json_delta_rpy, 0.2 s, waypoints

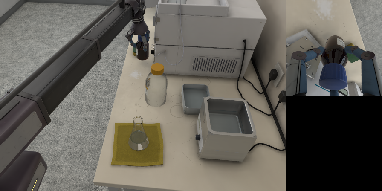R 354 976 115, 12 11 -99, -48 88 4, 63, tips 0 -38 146, 34 19 146, -36 21 146. Camera 466 -85 804, -7 70 -71, 100 10 0

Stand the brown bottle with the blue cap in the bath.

{"arm": {"position": {"x": -0.4, "y": -0.6, "z": 28.7}, "rotation": {"roll": -0.1, "pitch": 0.2, "yaw": 0.4}, "grip": 0.34, "thumb": {"thumb_x": 0.0, "thumb_y": 21.8, "thumb_z": -7.4}, "index": {"index_x": -29.0, "index_y": -16.1, "index_z": -12.1}, "middle": {"middle_x": 30.8, "middle_y": -18.2, "middle_z": -13.1}}}
